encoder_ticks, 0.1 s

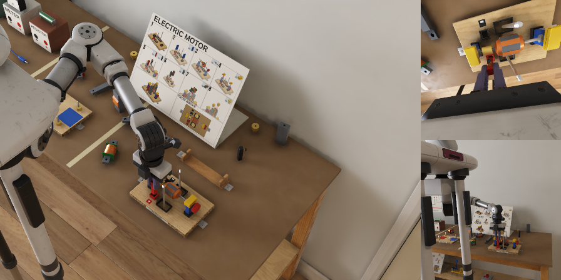R joints -26 94 101 138 96 79 -112, 480 -217 893, 1 -1 -100, 0 -100 1, 13. Torso joints 684. Base. Camera -203 -895 2277, 52 37 -77, 63 -78 5
1754,3120,3195,3616,3137,2951,771,13,684,0,0,2048

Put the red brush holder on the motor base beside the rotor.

1754,3118,3202,3615,3144,2949,772,0,684,0,0,2048
